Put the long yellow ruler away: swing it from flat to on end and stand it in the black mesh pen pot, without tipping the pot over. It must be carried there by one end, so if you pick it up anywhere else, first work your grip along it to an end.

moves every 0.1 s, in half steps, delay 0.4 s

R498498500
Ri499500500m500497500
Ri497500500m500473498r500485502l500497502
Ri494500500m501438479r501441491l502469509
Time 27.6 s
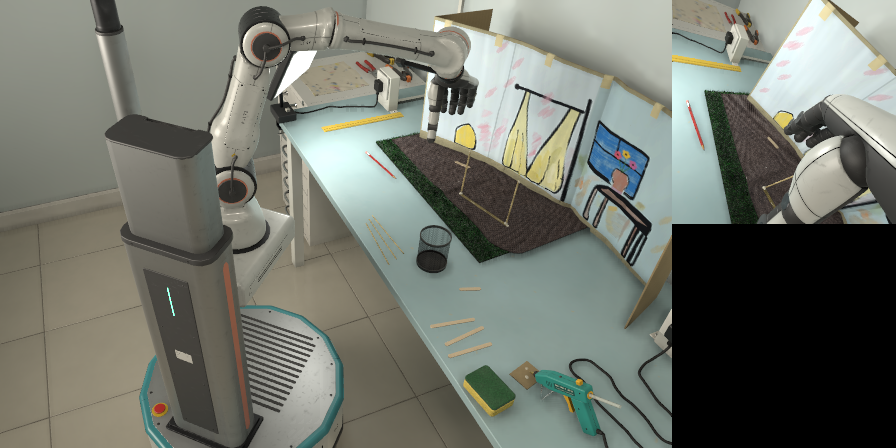C541 R575706597500600500538500593136t521485675i530648677m506649678r482650673l460647646e466627546

Ri493500499m502425446r502417458l509424494
Rm503448440r503433425l510416454
Rm502480460r502472437l506449436
Rr501496469l501488453
Rm500499491r501500493l500502480
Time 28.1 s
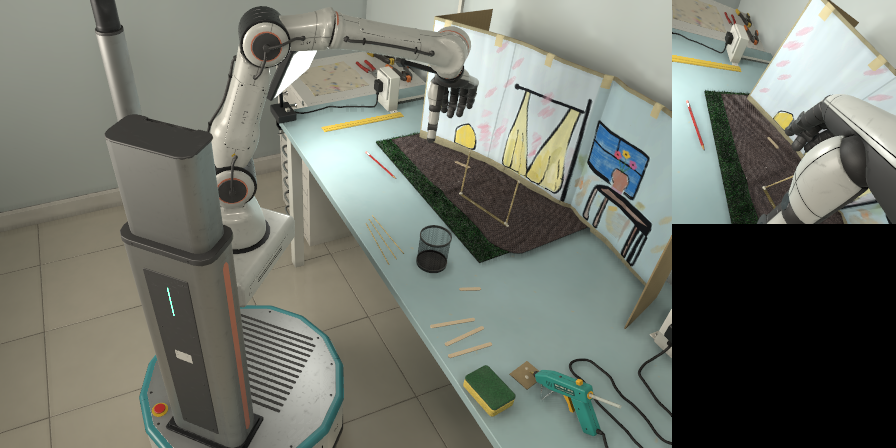C541 R575706597500600500538500593117t521484675i525648677m506597664r483604669l462623654e466627546

Ri500501500r500500497l501502492
R493500509500498500500t500506501i500496500r500500498
R486502523500494500500t500511501i500490500
R474506544500488500500t500514501i500488500
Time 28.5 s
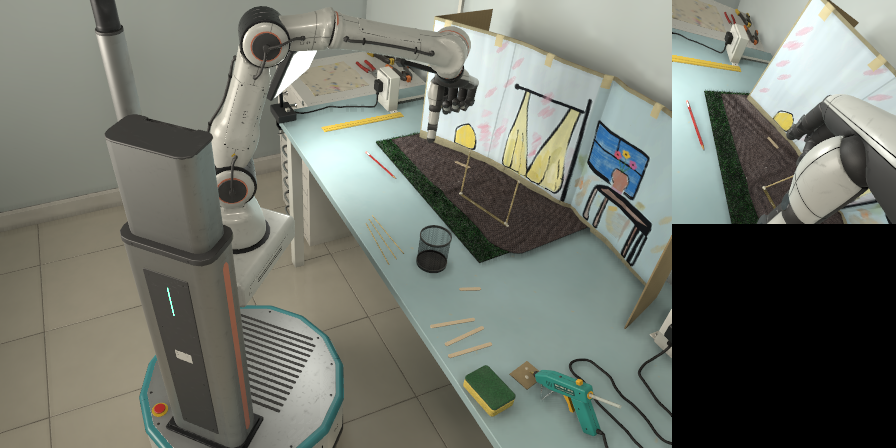C541 R575706597500600500538500592097t521484675i522643678m509562612r485557596l469554590e466627546

R460508564502484500500t500513500i500489500
R450514580502480502500t500512500i500488500
R445518587500478502500t500512500i500489500
R445520591500480502500t500512500i500489500
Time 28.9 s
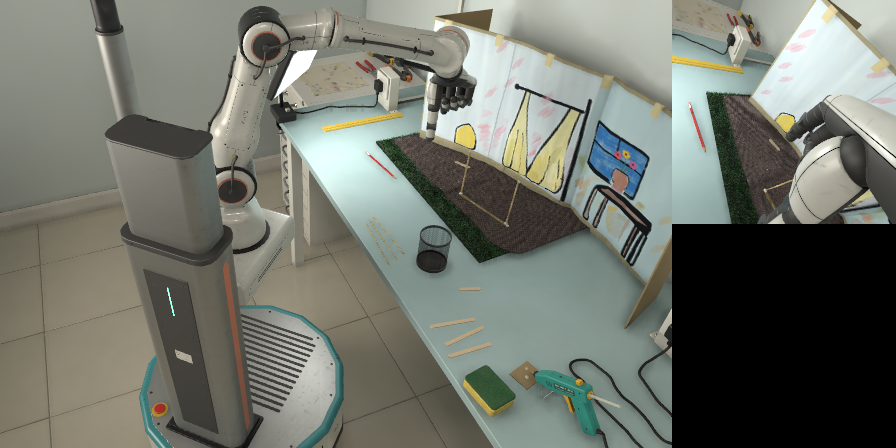C541 R574706599500600500536500593087t522491676i522637678m509562606r486557594l470556585e466627546

R443522593502480502500t500511500i500488494
R445524587502480500500t500509498i500488488
R443528589502480500500t500509492i501489480
R443530589504480502500t500510485i501492485
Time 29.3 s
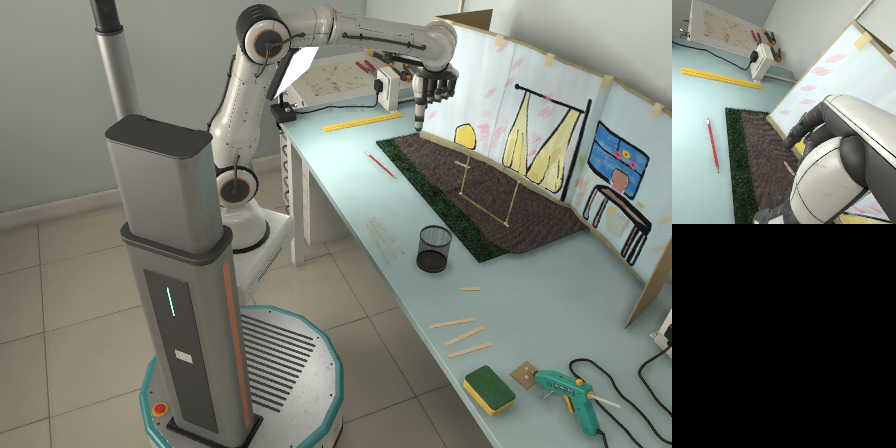C541 R562710618499600499520501598060t522510677i522620678m509562606r486557594l470556585e466627550

R445534589504480502500t500506488i501497492
R445536587502482502500t500504490i500498498
R443536587502484502500t501505494
R444538583504484500500t500504499i500497499m500500498r500500499l500500499
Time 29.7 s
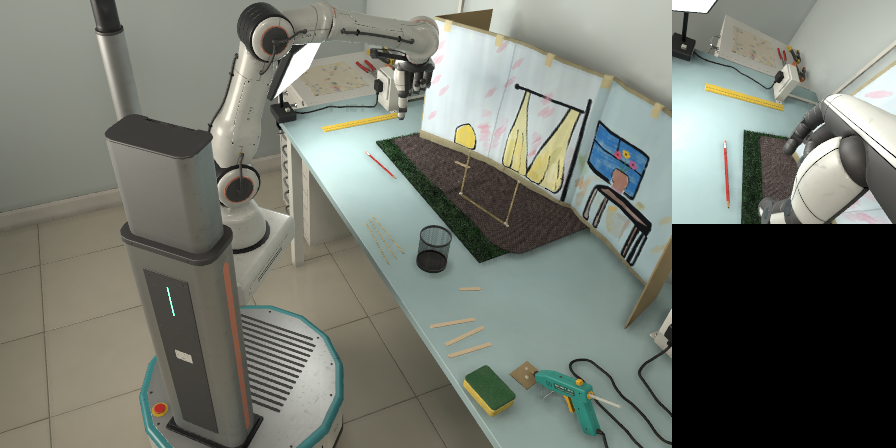C541 R552715636498600499507501600040t522522674i522604664m509562606r486557594l470556585e467628555

R444542583504484500500t501501497i500499500m500500499r500501500l500499500
R446546581502484500500t500499500i500499500l501500500
R446548577502486502500t501504498i501496499m500500498r500501498l501500498
R444552577504486502500t500500499i500499500m500500501r500499500l501500500
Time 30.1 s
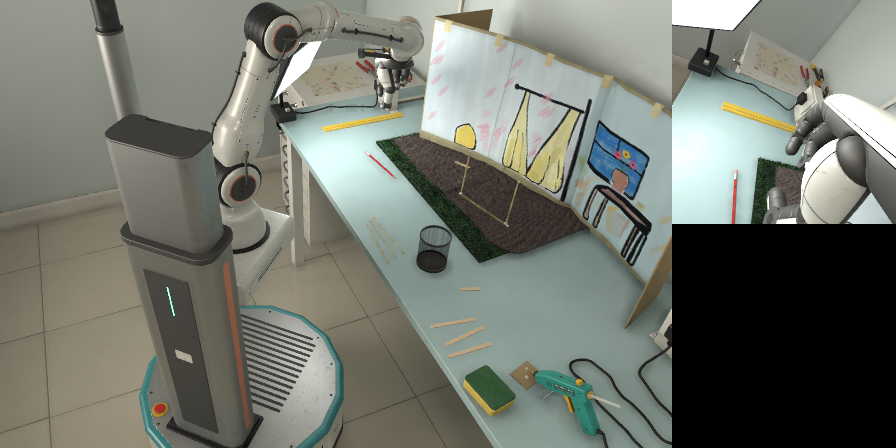C541 R538724657497600498491501600028t522531658i523599656m509562606r486557594l470556585e471632565

R445556575504486500500t500503498i500498500m500500499r500500499l500500499
R445560571502488500500t500500498i499503501m500500502r500500501l500500501
R445564567502488500500r500500501
R448568563504488500500
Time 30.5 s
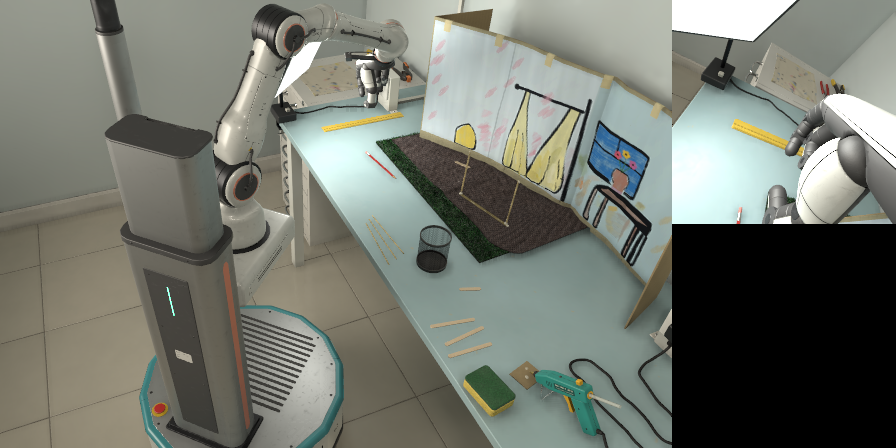C541 R528733673496600498481502598026t523532657i524597656m509562604r486558593l470556584e473635573

R448574555504490500500i500501500
R449578549504492500500
R454576538
R465564525502498500500
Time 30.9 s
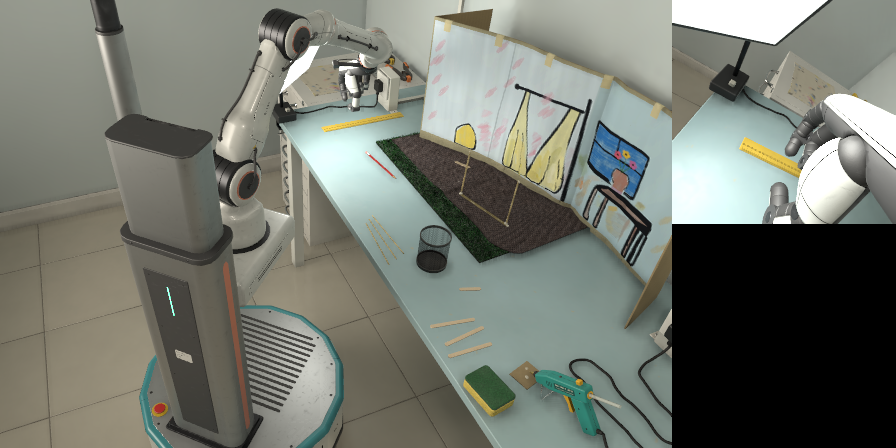C541 R514749691496600497469502595025t523534655i524599656m509562606r486557594l470555584e475644587

R477546514
R489524507
hold
hold
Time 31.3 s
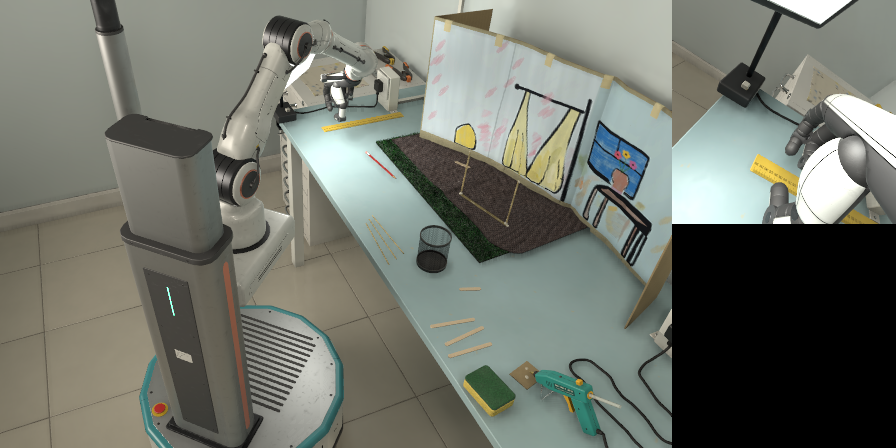C541 R503766701495600497464501593025t523534655i524599656m509562606r486557594l470555584e475652597

R500498498
hold
hold
hold
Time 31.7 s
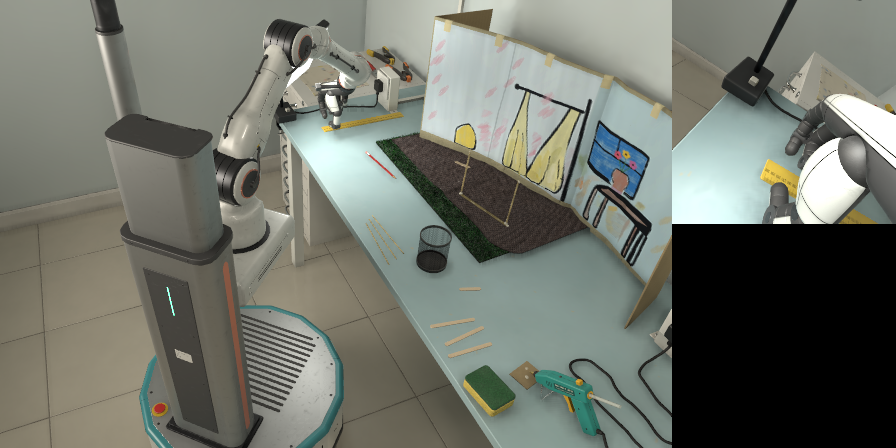C541 R501771702496600497464501593025t523534655i524599656m509562606r486557594l470555584e475653598

R500498496
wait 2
R498498500
R498506502
R497516506
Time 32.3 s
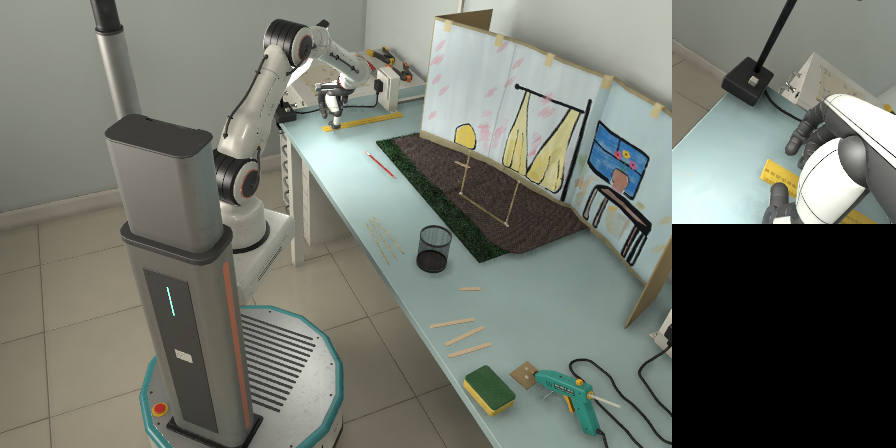C541 R501771702496600498464500593025t523534655i524599656m509562606r486557594l470555584e475653598

R497524506
R500526504
R500522502502500500500
R500516500
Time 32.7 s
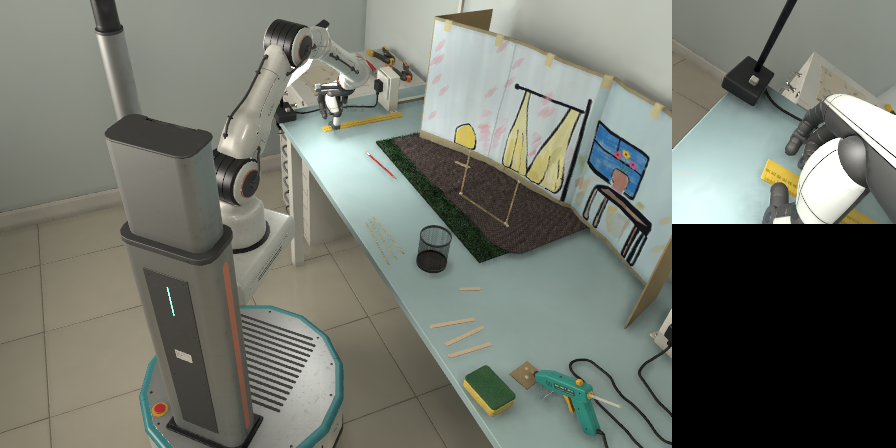C541 R500772703495600498464501593025t523534655i524599656m509562606r486557594l470555584e476654599

R500514498
R500512498
hold
hold
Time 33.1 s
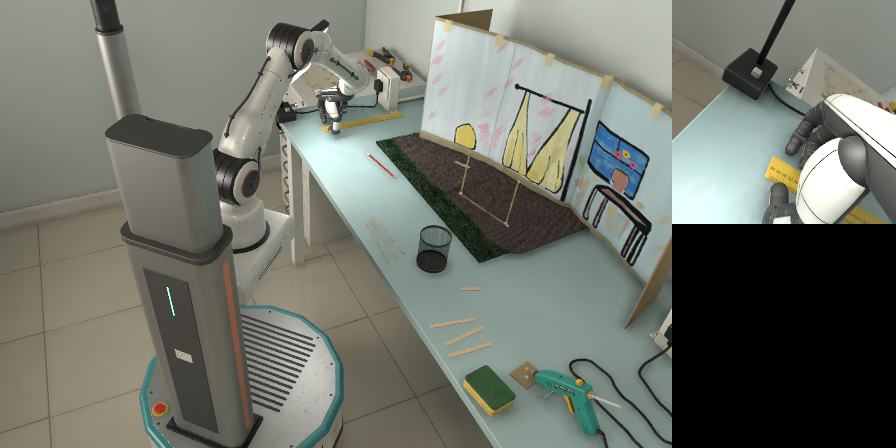C541 R500778704495600498464500593025t523534655i524599656m509562606r486557594l470555584e477657601

R500506498t501504501i500498501
R500504498t501506501i500496501
R498502496
Ri500496501
R498504496t500502500i500496501
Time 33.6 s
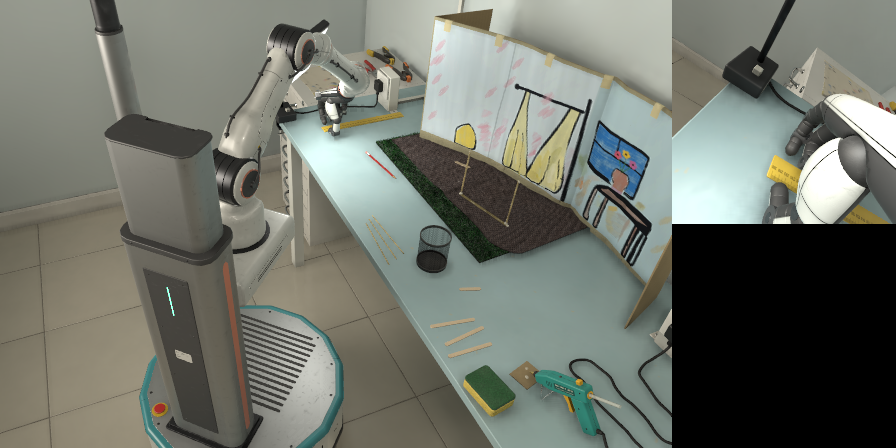C541 R500778704495600499464499593025t523534654i524599655m509562606r486557594l470555584e477657601

Ri500496501
Rt501502500i501495501
Rt501503500i501495500
Rt500503500i500495500
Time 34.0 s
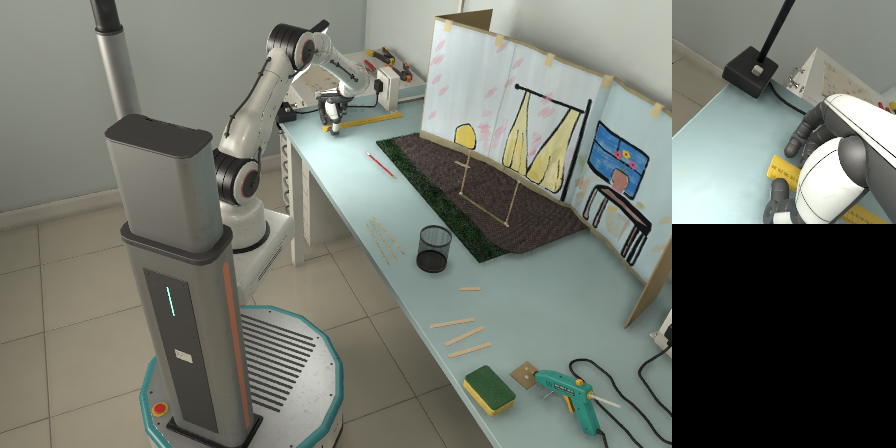C541 R500778704495600499464499593017t524540655i524594656m509561606r486557594l470555584e477657601

R500502496t500499500i500499500
R500492496498500504500t500502498i500496498m500500498r500500498l500500498
R502476496495500510500t501506497i501493497m500499495r500500496l501500496
R504452498492504517500t501508497i501492497r500500496l501501496
R504434498492506523500m500500495r500500496l501501496
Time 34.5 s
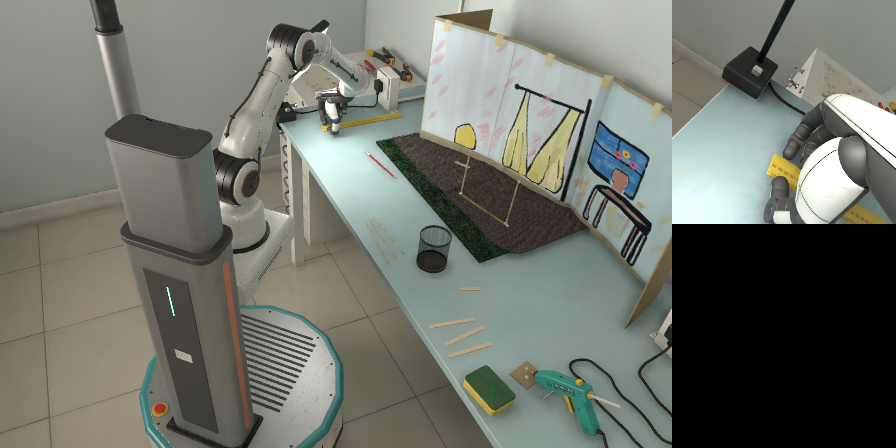C541 R500778704495600499464499593013t524542655i525591657m509561606r486557594l470555584e477657601

R506422499491510529500t501510497i502491497m500500495r500500496l501501496
R506416499489514533500m500500496r500501496
R508416497489514533500m500500496r500501496l500501497
R508416497491514535500i501490496m500500496r500501496l500501497
